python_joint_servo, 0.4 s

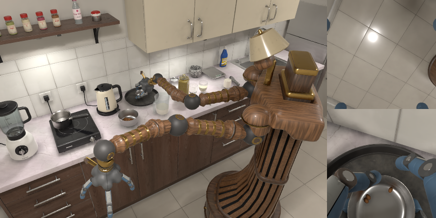R joints -37 89 91 83 -63 -43 101, 987 -354 75, 72 -31 -62, -68 -48 -55, 72, tips 0 -14 179, 44 0 186, 5 78 186, -77 -6 185. L joints 20 107 86 43 -91 -103 57, 715 765 226, 13 -4 -99, 50 -86 10, 195, tips 0 110 179, 110 0 179, 0 -110 179, -110 0 179. Torso joints 199. Camera 267 1360 1174, 23 -78 -58, -96 -27 -2
right.servo_j([-0.652, 1.557, 1.580, 1.452, -1.099, -0.753, 1.758])
right.gripper.move(0.072)
right.move_thumb(0.000, -0.014, 0.179)
right.move_index(0.044, 0.000, 0.186)
right.move_middle(0.005, 0.078, 0.186)
right.move_ring(-0.077, -0.006, 0.185)
left.servo_j([0.357, 1.868, 1.509, 0.752, -1.589, -1.800, 0.994])
left.gripper.move(0.195)
left.move_thumb(0.000, 0.110, 0.179)
left.move_index(0.110, 0.000, 0.179)
left.move_middle(0.000, -0.110, 0.179)
left.move_ring(-0.110, 0.000, 0.179)
torso.move(0.199)

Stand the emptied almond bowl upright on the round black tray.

right.servo_j([-0.653, 1.557, 1.581, 1.453, -1.097, -0.753, 1.757])
right.gripper.move(0.104)
right.move_thumb(0.000, -0.028, 0.179)
right.move_index(0.064, 0.000, 0.188)
right.move_middle(0.005, 0.099, 0.182)
right.move_ring(-0.099, -0.006, 0.182)
